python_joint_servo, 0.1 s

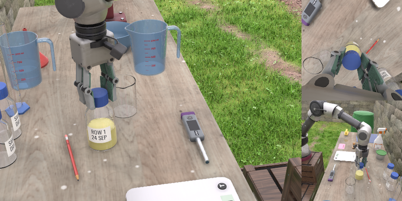R joints 107 35 78 0 67 44, 10 -675 138, -1 -1 -100, 49 -87 0, 44. Camera 825 -664 608, -85 11 -52, 15 99 -3
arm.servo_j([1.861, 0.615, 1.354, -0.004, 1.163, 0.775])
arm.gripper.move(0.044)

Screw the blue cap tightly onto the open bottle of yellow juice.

arm.servo_j([1.865, 0.632, 1.375, 0.012, 1.126, 1.218])
arm.gripper.move(0.026)
